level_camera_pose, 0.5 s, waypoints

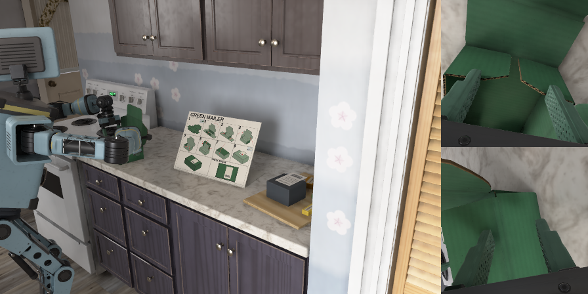R -466 690 1875, -9 63 77, 43 72 -54, 47. L -631 686 2067, 16 97 -17, 77 -2 64, 72. Base. Camera 765, -1 35 94, 100 3 0
R384672719491563577543572446047 L342671767516597483577498564072 B500500500

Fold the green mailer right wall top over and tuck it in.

R379673723510566574549562438051 L342676767514598483577500563075
